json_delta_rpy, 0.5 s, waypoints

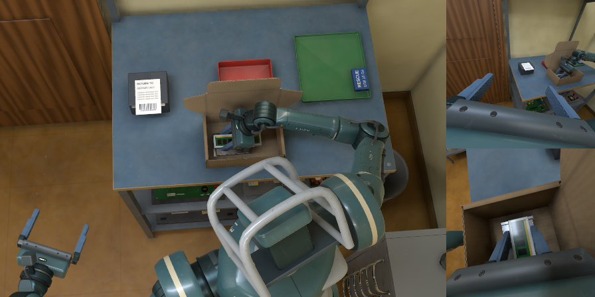R 437 -82 892, 18 47 -86, 93 -37 -1, 41. L 331 408 1166, 75 -60 -27, -65 -73 -19, 110. Base. Camera -75 190 2466, 29 -15 -94, -44 -90 1

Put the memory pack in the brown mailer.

{"right": {"position": {"x": 0.0, "y": 0.0, "z": -1.0}, "grip": 0.51}, "left": {"position": {"x": 0.2, "y": 0.0, "z": -0.1}}, "base": {"forward": 0.0, "left": 0.1, "turn_left": 0.0}}
